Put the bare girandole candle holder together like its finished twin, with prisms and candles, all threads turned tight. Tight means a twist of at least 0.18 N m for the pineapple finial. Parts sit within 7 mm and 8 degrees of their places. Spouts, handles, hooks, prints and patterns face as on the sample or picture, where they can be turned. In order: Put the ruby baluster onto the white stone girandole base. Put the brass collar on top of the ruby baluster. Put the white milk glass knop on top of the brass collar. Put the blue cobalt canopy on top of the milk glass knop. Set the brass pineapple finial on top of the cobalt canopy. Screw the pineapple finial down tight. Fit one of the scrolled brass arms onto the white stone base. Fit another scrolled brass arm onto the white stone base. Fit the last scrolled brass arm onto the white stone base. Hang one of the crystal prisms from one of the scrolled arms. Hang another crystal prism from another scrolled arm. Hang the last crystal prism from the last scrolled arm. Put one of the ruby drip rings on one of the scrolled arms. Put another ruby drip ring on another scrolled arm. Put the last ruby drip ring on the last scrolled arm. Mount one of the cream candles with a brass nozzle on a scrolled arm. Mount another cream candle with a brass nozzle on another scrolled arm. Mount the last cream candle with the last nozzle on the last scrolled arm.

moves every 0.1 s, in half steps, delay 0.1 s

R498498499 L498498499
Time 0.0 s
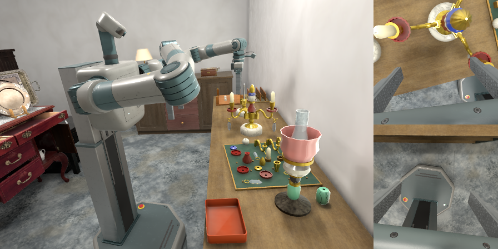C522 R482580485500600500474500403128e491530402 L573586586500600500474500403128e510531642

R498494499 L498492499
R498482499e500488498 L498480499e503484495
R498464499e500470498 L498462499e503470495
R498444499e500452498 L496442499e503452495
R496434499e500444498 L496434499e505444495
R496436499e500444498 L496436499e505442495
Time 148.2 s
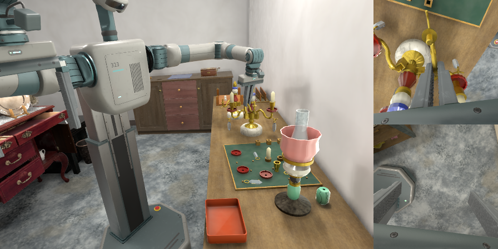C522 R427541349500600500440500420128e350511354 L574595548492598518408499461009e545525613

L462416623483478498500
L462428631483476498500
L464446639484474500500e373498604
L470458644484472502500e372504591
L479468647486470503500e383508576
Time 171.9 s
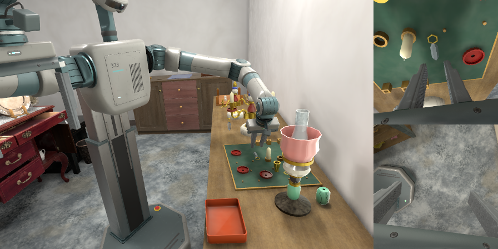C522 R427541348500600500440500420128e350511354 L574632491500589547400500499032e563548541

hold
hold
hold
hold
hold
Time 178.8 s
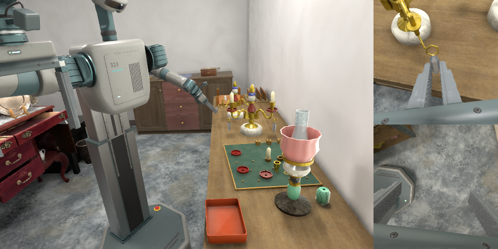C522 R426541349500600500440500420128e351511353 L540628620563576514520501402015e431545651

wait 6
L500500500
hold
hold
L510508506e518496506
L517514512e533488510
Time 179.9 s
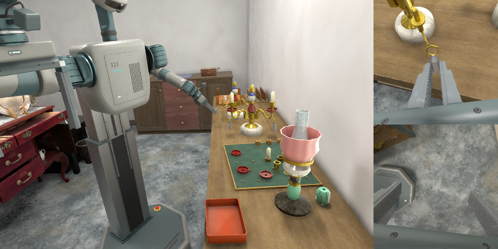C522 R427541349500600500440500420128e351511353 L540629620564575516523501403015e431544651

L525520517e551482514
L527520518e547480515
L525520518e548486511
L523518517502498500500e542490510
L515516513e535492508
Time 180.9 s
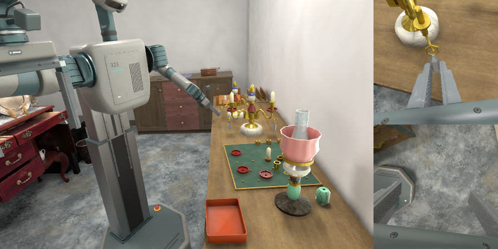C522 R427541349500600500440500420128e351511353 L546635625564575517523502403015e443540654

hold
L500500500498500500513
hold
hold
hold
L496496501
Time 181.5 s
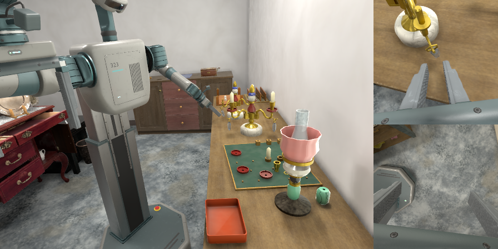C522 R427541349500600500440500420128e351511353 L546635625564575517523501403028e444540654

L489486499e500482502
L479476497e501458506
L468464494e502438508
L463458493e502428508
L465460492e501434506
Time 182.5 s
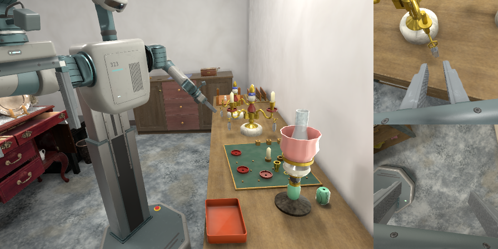C522 R427541349500600500440500420128e351511353 L539627623564575516523501403028e444526656

hold
hold
hold
L501500498 B500500501
L505500495500502498500 B500500503
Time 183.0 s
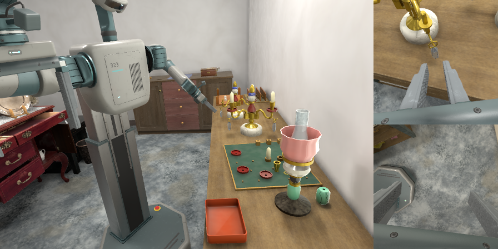C522 R427541349500600500440500420128e351511353 L539627623564575516523501403028e444525656

L510500489 B500500505
L513500485500504500500 B500500507
L518500479500506500500 B499500510
L522500474500506500500 B499500512
L527498469500508500500 B499500514
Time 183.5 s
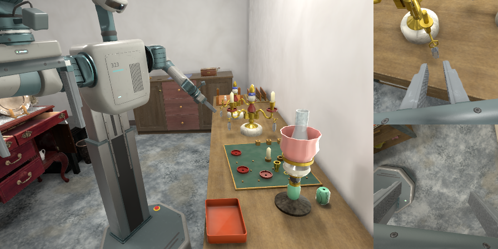C522 R430541349500600500441500419128e354511352 L538627623564575517524501403028e444527657

L530498464500508500500 B500500516
L535498458500510500500 B500499518
L538500455500510500500 B500499520
L541500451500510500500 B499500521
L543498448500510500500 B499500522
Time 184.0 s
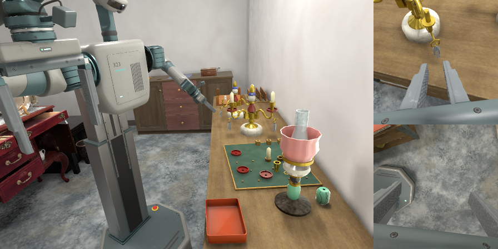C522 R439541351500600500446500416128e363511349 L538627624564575517524501403028e443529660

L546500445500512500500 B499500523
L548500443500514500500 B499500524
L549498440500514500500 B499500525
L551498438500514500500 B499499525
L551498438500514500500 B499499526
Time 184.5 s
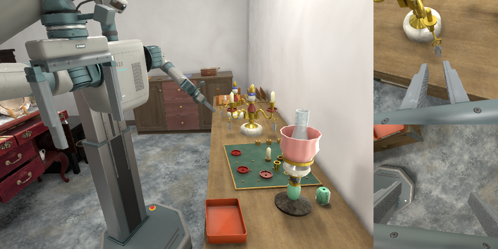C522 R452541354500600500453500412128e377511346 L537627625564575517524502403028e444532664

L552498436500514500500 B499500526
L551498438500514500500 B499500525
L551498440500512500500 B499500524
L549500440500512500500 B500500524
L546498443500512500500 B500500524
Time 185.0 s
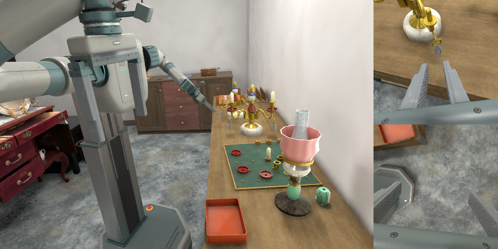C522 R466541359500600500461500408128e391511344 L537627624564575517524502403028e446534668

L546498445500512500500 B499499522
L543498448500512500500 B499499521
L537496452500512498500 B499500519
L535498456500510498500 B500500518
L534500461500510500500 B499500516
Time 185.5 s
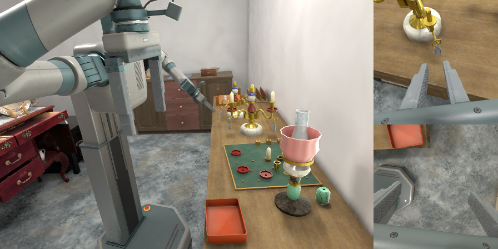C522 R477541363500600500469500405128e404511344 L537627624564575518524502403028e449534671

L531500466500508500500 B500500514
L525498469 B499500511
L520498474500506500500 B500500509
L516498480 B500500508
L509498485 B500500505
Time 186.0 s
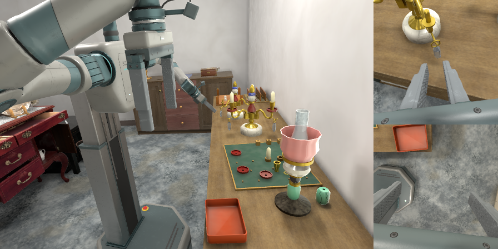C522 R484541367500600500473500404128e411511344 L538627624564575517524502403028e453533672

L506498490 B500500503
hold
hold
hold
L500496498500500502504
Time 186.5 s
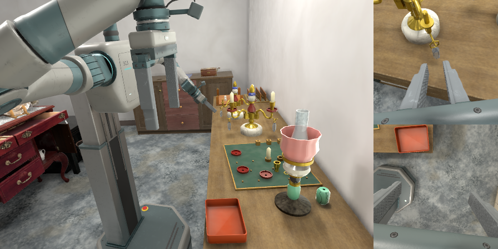C522 R485541368500600500474500403128e413511344 L539627623564575517524502403028e455532672

L502490491500504508500
L507478480498510517500e514484499
L513462462495514528500e528474497
L519446444493518537500e548470492
L525430426493520545500e569472489
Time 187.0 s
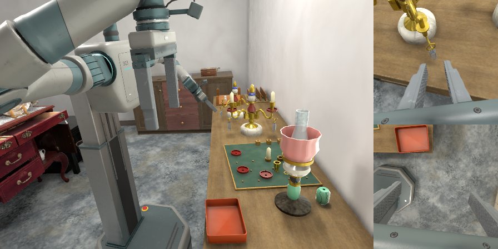C522 R485541368500600500474500403128e413511344 L539626622561578515521503402032e456530672

L528418415491522548500
L530406404491522548500
L530396396491520546500
L529390392490520542500
L529386392491518537500
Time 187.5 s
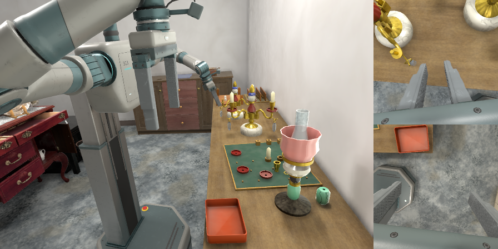C522 R485541368500600500474500403128e413511344 L546610606535594504506502400032e472526668

L529382394489518532500
L528380396490516525500
L528378398490514519500
L528382396491514515500e594442438
L532392389492514508500e592440432
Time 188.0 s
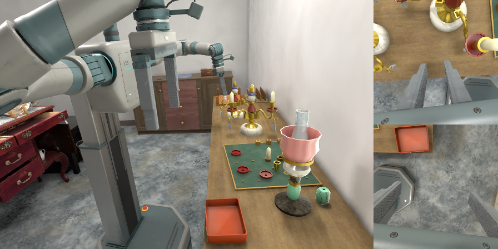C522 R485541368500600500474500403128e413511344 L552588586515599495495495400032e493518659

L536408380491514504500e592442424
L540438369491514498500
L542472360492514494500
L543508357491514488500
L543538357492514483500
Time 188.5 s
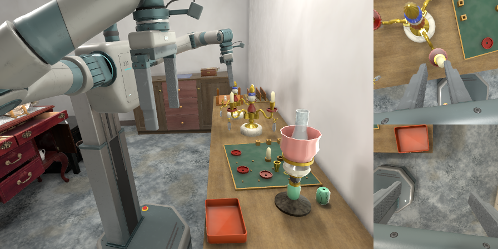C522 R485541368500600500474500403128e413512344 L560572563511599488486490401032e511508645

L542560362491512482500
L541574364492510477500
L539578367492510475500e572526406
L539580367493510473500
L539578367493510471500
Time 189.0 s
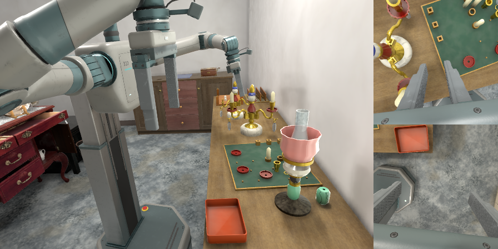C522 R485541368500600500474500403128e413512344 L568582536522596483477488403032e526510627

L539578367494510468500
L539578367494508468500
L539576367494508468500
Re506500501 L539574365494508468500e547562375
L541574364496508468500
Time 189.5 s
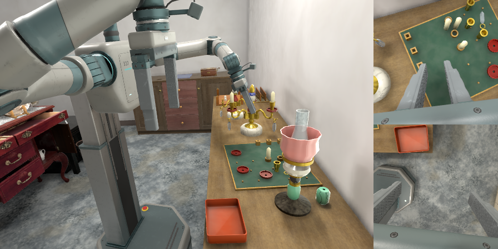C522 R485541368500600500474500403128e413512344 L576597510538590479470491405032e539519607

L541574366497508470500
L541574366497506470500
L539574367497506472500e516578364
L540574369496506474500e508572366
L539572373497508478500
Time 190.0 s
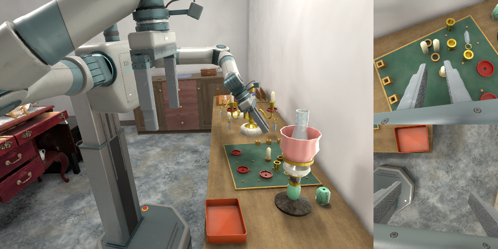C522 R485541367500600500474500403128e413512344 L585611484553581476464496407032e545532582

L537568382497508480500
L531556402498506484500
L523542426499504488500
L514526455
hold
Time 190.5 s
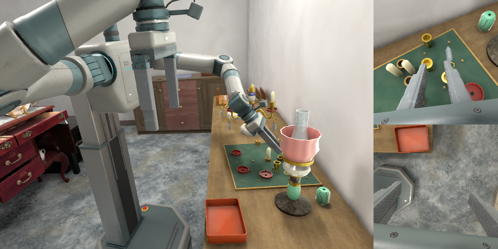C522 R485541367500600500474500403128e413511344 L591623463560575473460499408032e545543560

L503504495
hold
hold
hold
hold
hold
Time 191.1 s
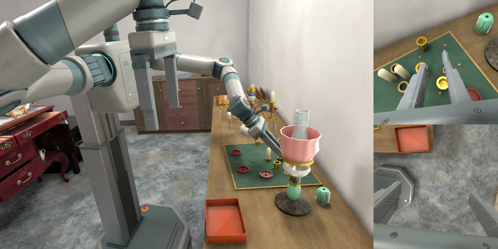C522 R485541367500600500474500403128e413511344 L593626459562573472459500409032e544545557

hold
L497496505
hold
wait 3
L507506488
L514514472500502498500
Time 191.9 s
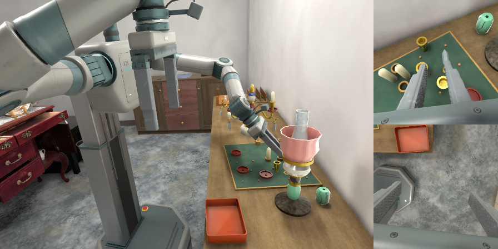C522 R485541367500600500474500403128e413511344 L593626459562573472459500409032e544545557

L520530456e488522443
L520540450499504496500e484530436
L515544461
L509542477
L502528493
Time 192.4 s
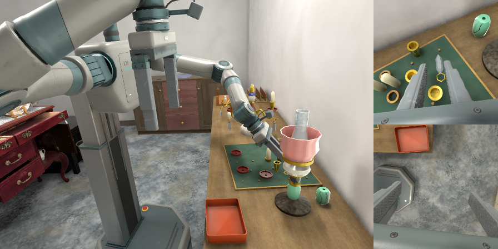C522 R485541367500600500474500403128e413511344 L596630452562573471458500409032e542549549

hold
hold
L499500502
hold
hold
L509512496
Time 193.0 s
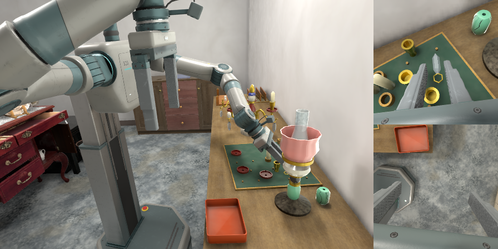C522 R485541368500600500474500403128e413511344 L597635450563572471458500409032e541552547

L522526490
L533540484
L539544484500498500500
L534538486
L524530490
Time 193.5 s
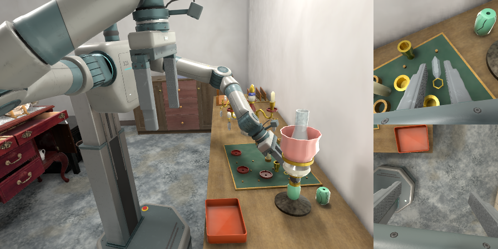C522 R485541368500600500474500403128e413511344 L600639449562572471458500409032e539555543

L515516494
hold
hold
hold
hold
